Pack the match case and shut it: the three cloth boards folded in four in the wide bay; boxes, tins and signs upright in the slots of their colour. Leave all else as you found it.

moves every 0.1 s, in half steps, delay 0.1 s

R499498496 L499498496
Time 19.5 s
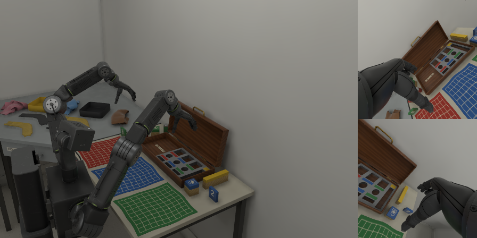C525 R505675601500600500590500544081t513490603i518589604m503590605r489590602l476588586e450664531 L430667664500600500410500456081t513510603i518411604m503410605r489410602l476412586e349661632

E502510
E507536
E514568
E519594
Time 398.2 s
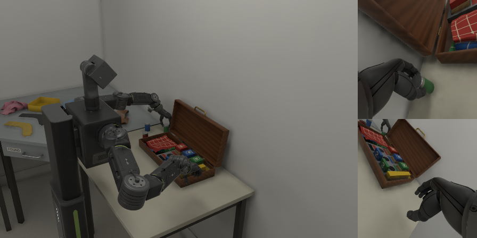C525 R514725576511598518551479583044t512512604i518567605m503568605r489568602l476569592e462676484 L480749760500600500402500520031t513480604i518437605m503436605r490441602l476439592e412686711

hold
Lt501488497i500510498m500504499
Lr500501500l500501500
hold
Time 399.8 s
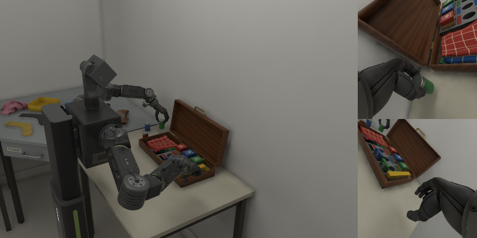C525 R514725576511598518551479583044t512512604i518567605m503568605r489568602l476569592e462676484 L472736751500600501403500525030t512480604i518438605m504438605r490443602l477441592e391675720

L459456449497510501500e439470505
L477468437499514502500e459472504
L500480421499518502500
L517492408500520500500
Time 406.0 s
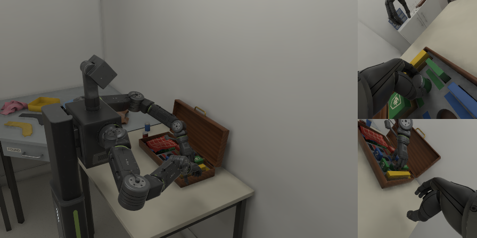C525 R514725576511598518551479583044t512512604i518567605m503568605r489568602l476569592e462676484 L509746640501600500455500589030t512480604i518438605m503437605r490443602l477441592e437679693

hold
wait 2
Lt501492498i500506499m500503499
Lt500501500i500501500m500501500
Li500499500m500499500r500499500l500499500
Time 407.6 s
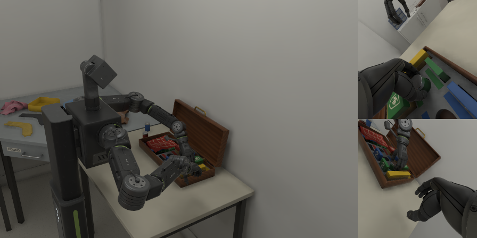C525 R514725576511598518551479583044t512512604i518567605m503568605r489568602l476569592e462676484 L509747640501600500455500589041t512487604i518434605m503434605r490434602l477432592e437680693

hold
hold
Lt500501500
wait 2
L497486501
L497474501i500499500
L497462501
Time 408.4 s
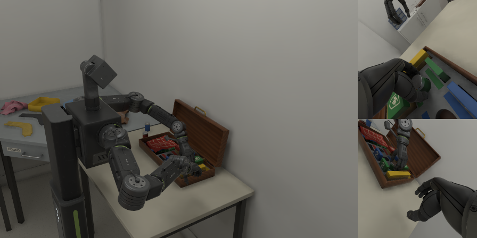C525 R514725576511598518551479583044t512512604i518567605m503568605r489568602l476569592e462676484 L509747640501600500455500589044t513489604i518433605m503432605r490432602l477430592e437680693

L497458501
L497458501
L494460506t500501500m500499500r500499500l500499500
L479470532499494502500e478476526
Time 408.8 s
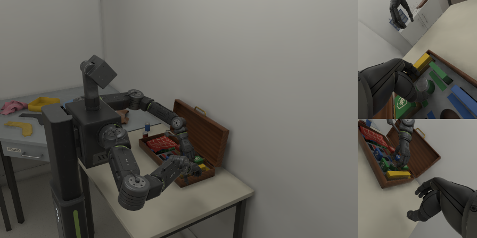C525 R514725576511598518551479583044t512512604i518567605m503568605r489568602l476569592e462676484 L509740640501600500455500589044t513489604i518432605m503432605r490432602l477430592e437676694

L464480562500488500500i500499500e456476548
L453488586500484500500t500501500e439478560
L446492596500482500500t500501500r500499500l500499500e433484561
L445490598499480502500e428486558
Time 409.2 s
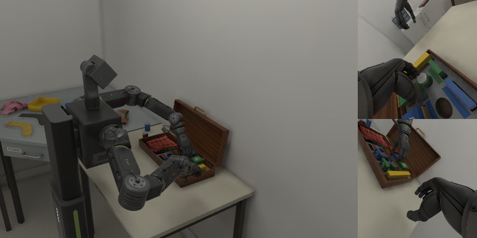C525 R514725576511598518551479583044t512512604i518567605m503568605r489568602l476569592e462676484 L505737648501600500450500587046t513490604i518432605m503431605r490431602l477429592e431672701

L445492598499480502500t500501500i500499500m500499500e423488555
L446492596499480502500e422490549
L446492596502480501500t500501500e420492545
L445494598502480501500e423490540
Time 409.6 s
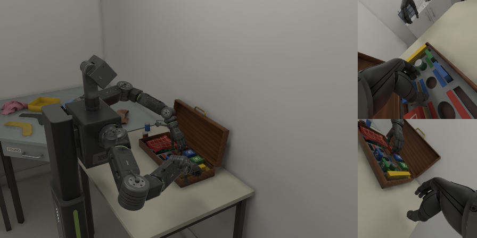C525 R514725576511598518551479583044t512512604i518567605m503568605r489568602l476569592e462676484 L495735666501600499440501580048t513491604i518431605m503431605r490430602l476428592e415669712

L445494598502480501500t500501500i500499500m500499500r500499500l500499500
L445492598500482500500
L447492599500482500500t500501500
L448492597500480500500
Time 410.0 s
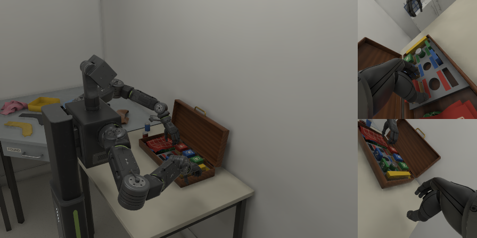C525 R514725576511598518551479583044t512512604i518567605m503568605r489568602l476569592e462676484 L486734682501600500431500573049t513491604i518430605m503430605r490430602l476427592e401669718

L448494597499480502500m500499500r500499500e427496519
L449496596501482503500
L452500595502482501500i500499500
L453504593502484501500
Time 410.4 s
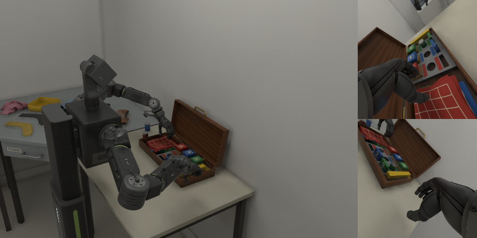C525 R514725576511598518551479583044t512512604i518567605m503568605r489568602l476569592e462676484 L479733696500600500425501566050t513492604i518430605m503429605r490429602l476427592e392669720

L454506592500484500500t500501500l501499500
L456504593500484500500
L456504593500484500500e460502502
L456504593502484501500
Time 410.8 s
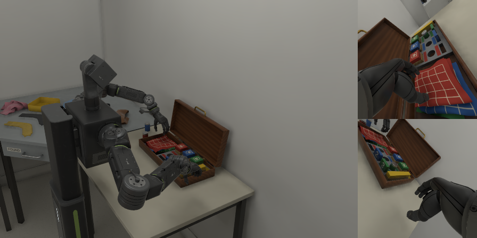C525 R514725576511598518551479583044t512512604i518567605m503568605r489568602l476569592e462676484 L472734711500600500419501558051t513492604i518429605m503429605r490429602l477426592e383670721

L456504593500484500500m500499500r500499500
L456506593500482500500
L456506593500484500500t500501500i500499500
L456504593502484501500
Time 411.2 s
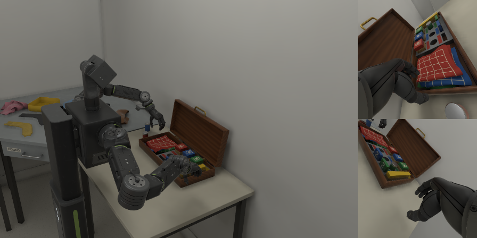C525 R514725576511598518551479583044t512512604i518567605m503568605r489568602l476569592e462676484 L464735729500600499413501549052t513493604i518429605m503428605r490428602l477426592e377672721

L455504590502484501500l500499500
L456504593503484499500e491504499
L454504592502484501500m500499500r500499500e500502500
L456504593500484500500e504506498
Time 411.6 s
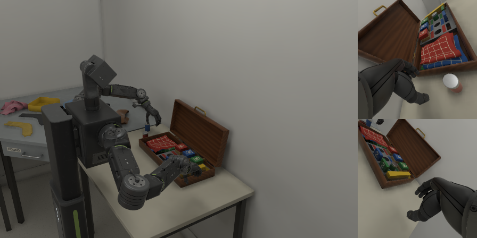C525 R514725576511598518551479583044t512512604i518567605m503568605r489568602l476569592e462676484 L458736742500600500409500542053t513493604i518428605m503428605r490428602l477425592e375673721

L457504591500484500500t500501500i499499500e514508500
L457504591501482498500
L458506585503484499500i500499500
L469510561502488501500
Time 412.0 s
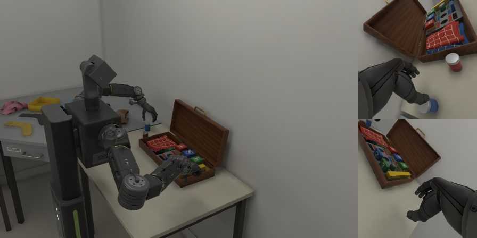C525 R514725576511598518551479583044t512512604i518567605m503568605r489568602l476569592e462676484 L451737758500600499406501534054t513494604i517428605m503427605r489427602l477425592e376674721

L484516532
L494520513
L499518502
L498514499
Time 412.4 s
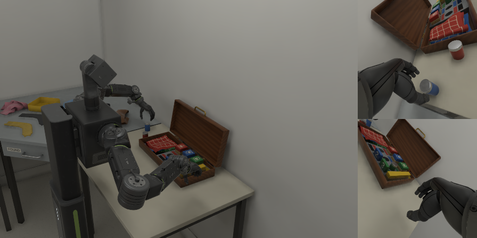C525 R514725576511598518551479583044t512512604i518567605m503568605r489568602l476569592e462676484 L447740766500600499404500529054t513494604i518427605m503427605r489427602l477425592e380677721

hold
hold
hold
hold
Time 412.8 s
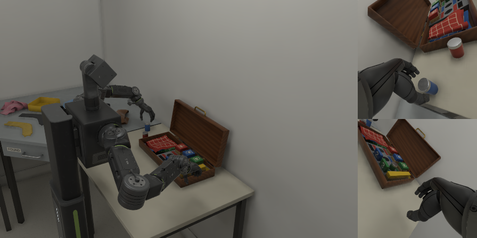C525 R514725576511598518551479583044t512512604i518567605m503568605r489568602l476569592e462676484 L447741766500600500404500529054t513494604i518427605m503427605r489427602l477425592e380677721

hold
hold
L499498497
hold
hold
L499498497
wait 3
L498506499l500499500
L500516500t500499500i500501500l500501500
L500522500
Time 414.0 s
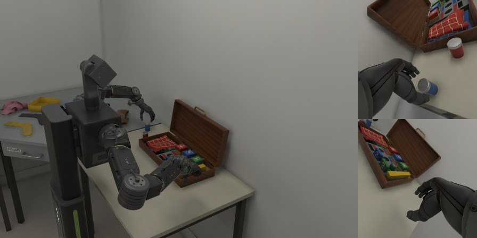C525 R514725576511598518551479583044t512512604i518567605m503568605r489568602l476569592e462676484 L447742766500600500404500529054t513494604i518427605m503427605r489427602l477425592e380677721

L501526498t500498500i500502500m500502500r500502500l500501500
L499524497t500495500i500502500
L499520497t500498500r500502500
L498518499t500496500i500502500r500502500l499499499
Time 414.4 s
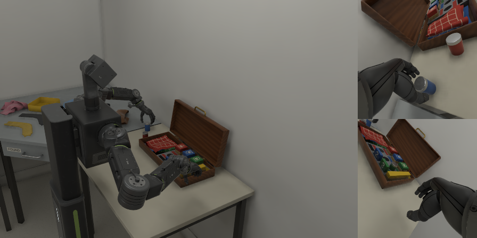C525 R514725576511598518551479583044t512512604i518567605m503568605r489568602l476569592e462676484 L447746766500600500404500529050t513491604i518429605m503429605r490429602l478430593e382679720

L498516499t500501500i500501500m500501500r500501500
L498512499l499498499
Lt500501500
hold
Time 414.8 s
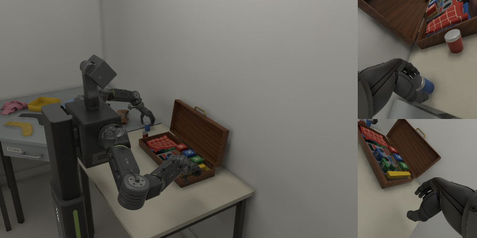C525 R514725576511598518551479583044t512512604i518567605m503568605r489568602l476569592e462676484 L447749766500600500404500529048t513491604i518430605m503430605r490430602l478431593e383681720

Lt500498500i500502500m500503500r500502500l499496498
Lt500495500m500501500l499499498
Lt500498500m500502500l499496498
Lt500495500i500503500l500501499
Lt500499500m500503500r500503500l500499499
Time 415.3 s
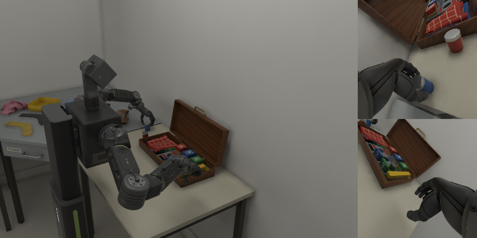C525 R514725576511598518551479583044t512512604i518567605m503568605r489568602l476569592e462676484 L447749766500600500404500529044t513488604i518432605m503431605r490431602l477430592e383681720

Lt500497500m500501500l500504500
Lt500492499i500504500m500503500r500504500l500505500
Lt500498500i500503500m500504500r500503500
Lt500495500i500504500m500502500
Lt500502500i500501500m500502500
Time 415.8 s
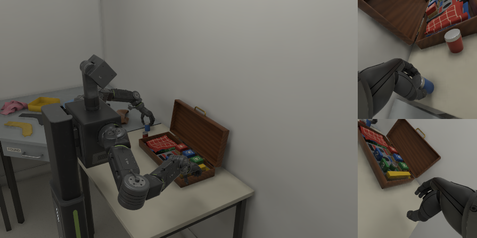C525 R514725576511598518551479583044t512512604i518567605m503568605r489568602l476569592e462676484 L447749766500600500404500529034t513482604i518436606m503435605r490435602l477434592e383681720

Lm500502500r500502500l500502500
Lt500497499i500503499m500501500r500506500l500506500
Lt501490499i500506499m500502500r500502500l500502500
Lt501484497i500509498m500503499r500504500l500504500
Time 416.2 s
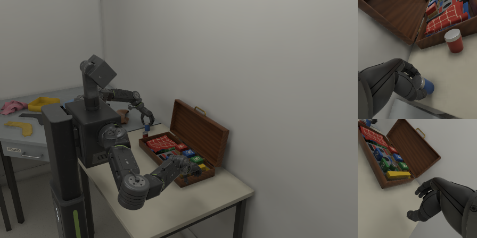C525 R514725576511598518551479583044t512512604i518567605m503568605r489568602l476569592e462676484 L447749766500600500404500529032t513482604i518438605m503437605r490440602l477439592e383681720

hold
Lt501485496i499510498m500505498r500504500l500503500
Li499511498m500505499l500502500
hold
Lt501485496
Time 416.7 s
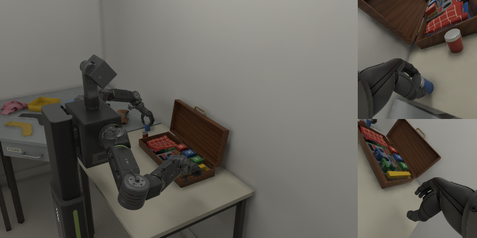C525 R514725576511598518551479583044t512512604i518567605m503568605r489568602l476569592e462676484 L447749766500600500404500529030t513480604i518438605m503437605r490443602l477441592e383681720

Lm501506499
Lt501484496
hold
hold
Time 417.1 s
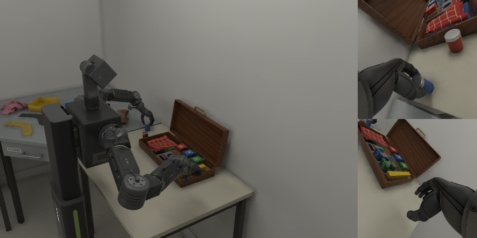C525 R514725576511598518551479583044t512512604i518567605m503568605r489568602l476569592e462676484 L447749766500600500404500529030t512480604i518438605m503438605r490444602l477442592e383681720

L498490496
L498480496
L498472496
L497468493
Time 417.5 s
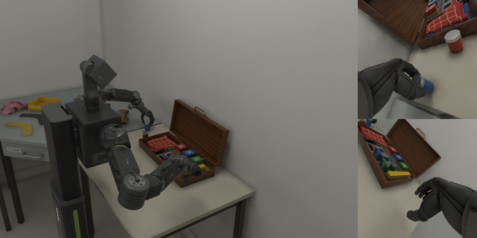C525 R514725576511598518551479583044t512512604i518567605m503568605r489568602l476569592e462676484 L447748765500600500404500529030t512480604i518438605m504438605r490444602l477442592e382681720

L499460483500504500500
L504452472500506500500e473468504
L506444461500508500500e469464503
L509442458500510500500e471464500
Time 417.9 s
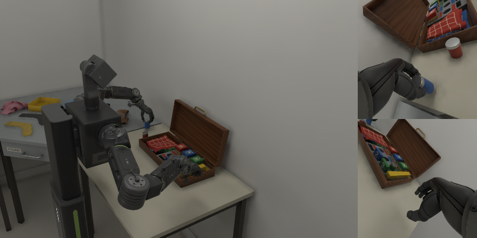C525 R514725576511598518551479583044t512512604i518567605m503568605r489568602l476569592e462676484 L448742763500600500405500530030t512480604i518438605m504438605r490444602l477442592e379677721

Re502500501 L507440457500510500500
L509444453498512499500
L518460440498514499500
L530476426498516499500
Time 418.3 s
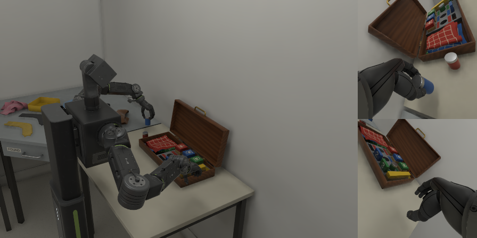C525 R514725576511598518551479583044t512512604i518567605m503568605r489568602l476569592e462676484 L450732755500600500407500536030t512480604i518438605m504438605r490444602l477442592e372671721

L537488414500518500500e503490502
L542494410500518500500t503484496i499511498e511490502
L541496409500518500500e515492503
L541496409498520499500e518494502
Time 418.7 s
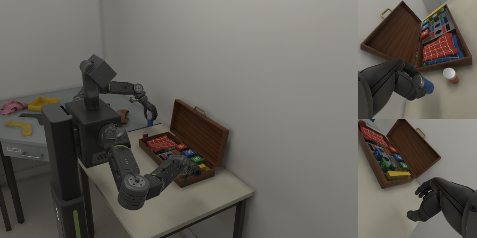C525 R514725576511598518551479583044t512512604i518567605m503568605r489568602l476569592e462676484 L455730744500600501410500544030t512480604i518438605m504438605r490444602l477442592e372670721

L541496409498520499500e521496502
L541496409498520499500e528496502
L541496409498518499500e529494503
L541496409500518500500
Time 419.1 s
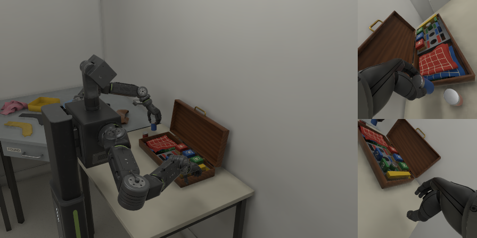C525 R514725576511598518551479583044t512512604i518567605m503568605r489568602l476569592e462676484 L463729727500600500416500555030t514480604i518438605m504438605r490444602l477442592e377669721

L541498409500518500500
L542496408500520500500
L541496409498520499500t500484496
L541496409498520499500
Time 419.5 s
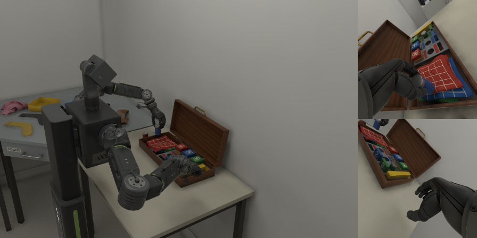C525 R514725576511598518551479583044t512512604i518567605m503568605r489568602l476569592e462676484 L469729714500600501422499562030t514480604i518438605m504438605r490444602l477442592e381668721

L541498409498518499500e553498496
L541498409500518500500e556492491
L541498412500518500500e559494491
L539500415500518500500e560498489
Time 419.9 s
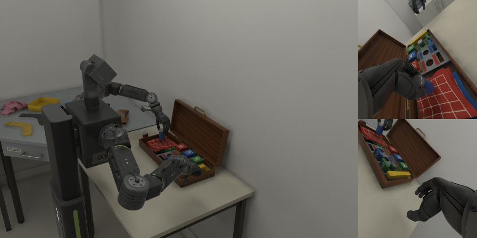C525 R514725576511598518551479583044t512512604i518567605m503568605r489568602l476569592e462676484 L476729700500600500429500571030t513480604i518438605m504438605r490444602l477442592e390668721

L540500418498518499500e562502486
L538502420498518499500e561502483
L540502421498518499500e565504481
L540502421500516500500e565502478
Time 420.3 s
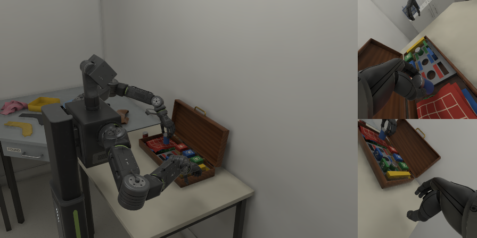C525 R514725576511598518551479583044t512512604i518567605m503568605r489568602l476569592e462676484 L484729684500600500438500578030t513480604i518438605m504438605r490444602l477442592e402668718

L540500421500516500500e568502473
L537500422501516498500e566502472
L537502422501518498500e566504469
L537502422498518499500e566506465
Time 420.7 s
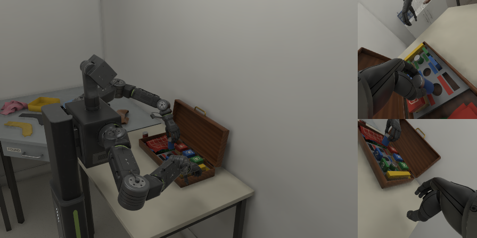C525 R514725576511598518551479583044t512512604i518567605m503568605r489568602l476569592e462676484 L491730671500600500446499584030t513480604i518438605m504438605r490444602l477442592e413668713

L538502420498518499500
L537502426498516499500
L525512447
L513522470
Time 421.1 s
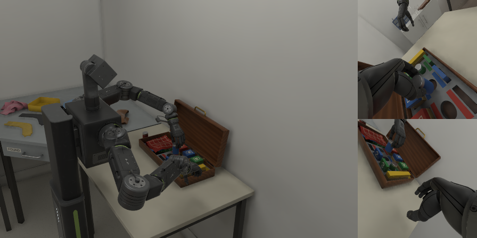C525 R514725576511598518552479583044t512512604i518567605m503568605r489568602l476569592e462676484 L497730660500600500453500588030t512480604i518438605m504438605r490444602l477442592e422669708

L502530489501502498500
L497532498
L496534499
L497532501
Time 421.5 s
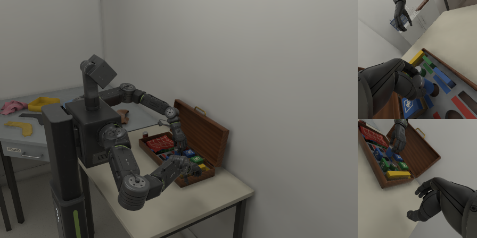C525 R514725576511598518551479583044t512512604i518567605m503568605r489568602l476569592e462676484 L499735656500600500455500590030t512480604i518438605m504438605r490444602l477442592e425672706

L497522501
hold
hold
hold
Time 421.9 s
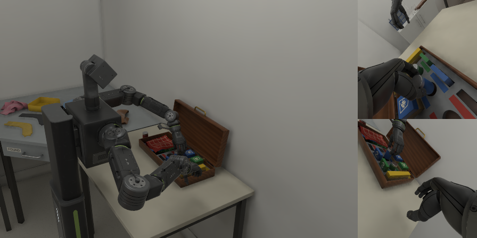C525 R514725576511598518551479583044t512512604i518567605m503568605r489568602l476569592e462676484 L499739656500600500456500590030t512480604i518438605m504438605r490444602l477442592e425675706

hold
hold
hold
L496498502
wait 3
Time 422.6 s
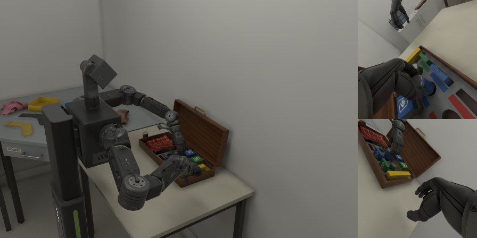C525 R514725576511598518551479583044t512512604i518567605m503568605r489568602l476569592e462676484 L498739656500600500456500590030t512480604i518438605m504438605r490444602l477442592e425675706

L497502501
hold
L497504501
L497504501
L497504501
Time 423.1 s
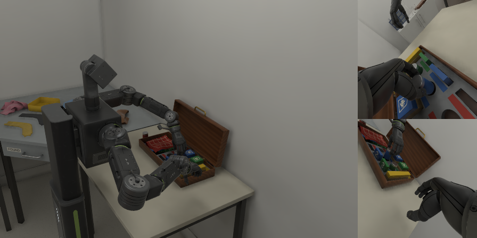C525 R514725576511598518551479583044t512512604i518567605m503568605r489568602l476569592e462676484 L498740657500600500456500590030t512480604i518438605m504438605r490444602l477442592e425675706

L497506501
L497508501
L497510501
L497510501
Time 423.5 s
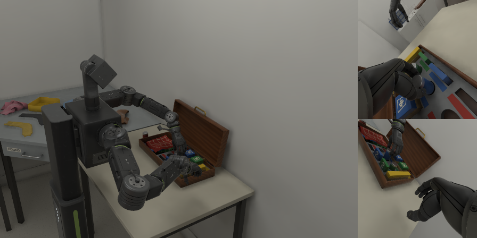C525 R514725576511598518551479583044t512512604i518567605m503568605r489568602l476569592e462676484 L498741657500600500456500590030t512480604i518438605m504438605r490444602l477442592e425676706

L497512501
L497514501e505504496
L497516501
L497516501
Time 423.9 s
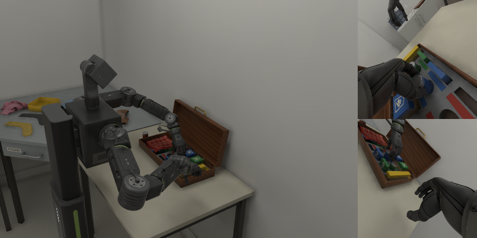C525 R514725576511598518551479583044t512512604i518567605m503568605r489568602l476569592e462676484 L498743657500600500456500590030t512480604i518438605m504438605r490444602l477442592e425677705

L497516501
L497514501
L497510501
L498508499
